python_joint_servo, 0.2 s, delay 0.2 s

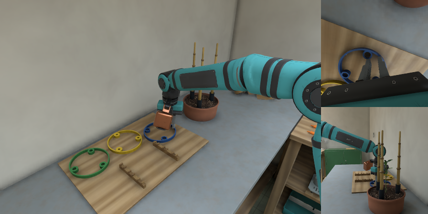R joints 32 17 93 0 69 -133, 697 -404 35, 0 0 -100, -98 -19 0, 20. Base. Camera 433 347 590, 33 -80 -50, -93 -37 -3
arm.servo_j([0.565, 0.304, 1.627, 0.001, 1.207, -2.326])
arm.gripper.move(0.020)
base.move(0.000, 0.000, 0.000)

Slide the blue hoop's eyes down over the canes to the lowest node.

arm.servo_j([0.564, 0.312, 1.642, 0.000, 1.183, -2.324])
arm.gripper.move(0.000)
